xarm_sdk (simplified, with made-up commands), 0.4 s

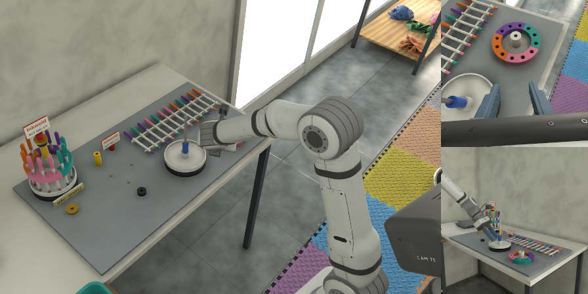R 620 -71 112, 41 -50 -77, -77 -64 0, 44. Base. Camera -59 576 1033, 51 -49 -70, -64 -76 6
arm.set_servo_cartesian([620.2, -71.4, 112.4, -180.0, -40.1, -50.4])
arm.set_gripper_position(342)
base.move(0.0, 0.0, 0.0)

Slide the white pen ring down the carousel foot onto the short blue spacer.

arm.set_servo_cartesian([662.4, -156.7, 98.1, -180.0, -39.8, -58.4])
base.move(-0.1, 0.0, 0.0)
